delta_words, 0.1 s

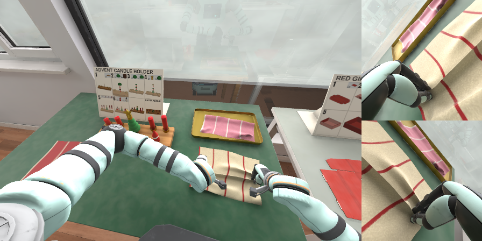R 279 573 208, 0 100 1, 17 -1 99, 0, tips 12 26 105, 18 38 104, 2 39 105. L 68 573 250, 0 100 0, -17 0 -98, 0, tips 13 -30 104, 18 -40 105, 6 -40 104. Base. Head 15 38. Camera 588, -3 72 69, 100 4 0

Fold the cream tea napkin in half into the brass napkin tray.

R right 1 up 2 away 1t504530487i497484491m503491495 L up 2t503474488i497516491m498507496 E501500
